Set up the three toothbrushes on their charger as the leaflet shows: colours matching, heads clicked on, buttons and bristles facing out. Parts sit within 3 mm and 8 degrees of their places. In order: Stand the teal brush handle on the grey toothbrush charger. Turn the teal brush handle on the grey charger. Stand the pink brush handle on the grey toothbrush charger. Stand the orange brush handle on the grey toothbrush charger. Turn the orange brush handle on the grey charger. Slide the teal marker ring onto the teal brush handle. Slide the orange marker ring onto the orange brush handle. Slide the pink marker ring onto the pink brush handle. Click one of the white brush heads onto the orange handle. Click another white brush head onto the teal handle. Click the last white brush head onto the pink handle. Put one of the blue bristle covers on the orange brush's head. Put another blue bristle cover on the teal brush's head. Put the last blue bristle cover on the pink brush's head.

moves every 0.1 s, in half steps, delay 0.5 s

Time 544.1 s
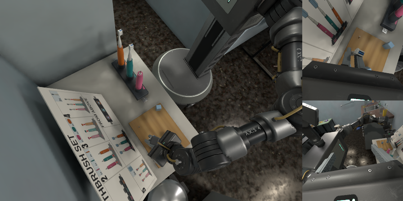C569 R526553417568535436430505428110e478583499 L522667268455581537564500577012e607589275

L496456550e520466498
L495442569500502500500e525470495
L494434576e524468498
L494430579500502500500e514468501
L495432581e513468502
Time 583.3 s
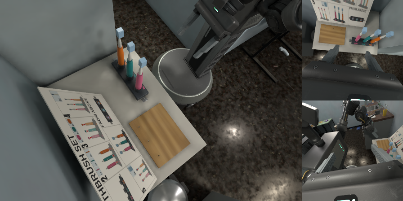C569 R526553417568535436430505428110e478583499 L544600328452584473451500587080e617524305

done
